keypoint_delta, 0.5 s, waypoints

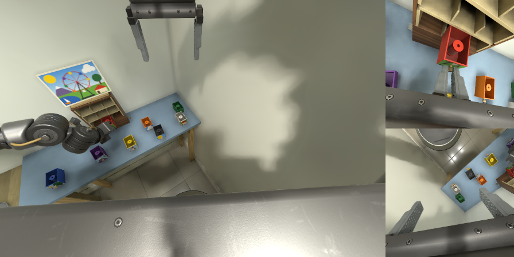R -52 158 317, 0 100 0, -100 0 -6, 110. L -412 540 348, -14 74 66, 81 -30 51, 8. Base. Camera 638, 0 84 55, 100 0 0

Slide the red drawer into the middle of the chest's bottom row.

R500500500 L485500523496500497504498502 B500500500
